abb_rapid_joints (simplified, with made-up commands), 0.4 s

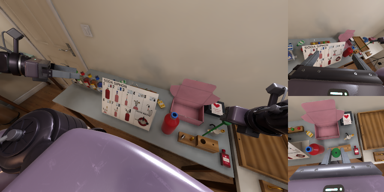R joints 138 53 -114 139 -74 3 -11, 418 -170 375, 46 3 -89, 10 -100 1, 29. L joints 102 145 -64 125 -75 53 -98, 252 442 475, 71 -47 -53, -33 -88 33, 110. Torso joints 841. Base. Camera 117 39 725, 54 30 -79, 49 -87 0
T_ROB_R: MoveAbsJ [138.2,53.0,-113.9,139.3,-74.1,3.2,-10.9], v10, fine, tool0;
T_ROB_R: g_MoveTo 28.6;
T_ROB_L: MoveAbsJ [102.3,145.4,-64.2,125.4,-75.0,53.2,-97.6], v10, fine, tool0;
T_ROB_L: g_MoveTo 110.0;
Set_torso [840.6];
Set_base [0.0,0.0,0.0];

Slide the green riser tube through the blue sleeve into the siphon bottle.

T_ROB_R: MoveAbsJ [141.0,44.1,-102.7,136.0,-67.4,17.1,-21.9], v300, fine, tool0;
T_ROB_R: g_MoveTo 22.8;
T_ROB_L: MoveAbsJ [102.3,145.5,-64.4,125.4,-75.0,53.2,-97.6], v10, fine, tool0;
Set_torso [841.5];
